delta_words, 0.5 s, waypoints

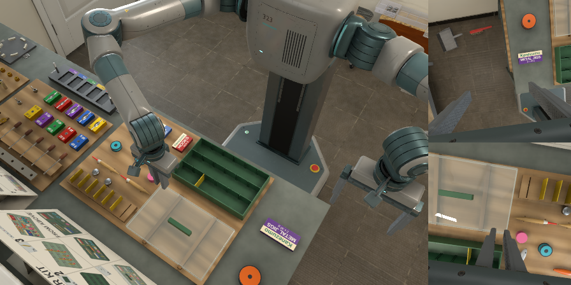R -172 967 535, 0 100 1, -83 0 56, 17. L 333 795 354, 0 100 0, -82 0 57, 128. Base. Camera 1053, -1 82 57, 100 1 0

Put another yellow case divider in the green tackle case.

R left 121 down 11 near 35 cw 1 L right 0 B500500500
